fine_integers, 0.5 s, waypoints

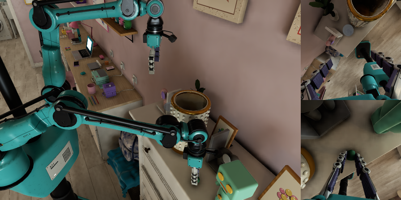R 758 41 27, 10 0 -99, -1 -100 0, 26. L 495 324 348, 0 0 -100, 11 -99 0, 116. Camera 733 -480 779, -25 77 -59, 95 30 0
75827,4086,2661,31343,-184,1646,2642,49488,32415,34819,-31364,-1791,-21,11574

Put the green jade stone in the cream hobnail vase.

75816,5688,12979,31385,-194,1970,1658,49490,32418,34819,-31364,-1788,-26,11574
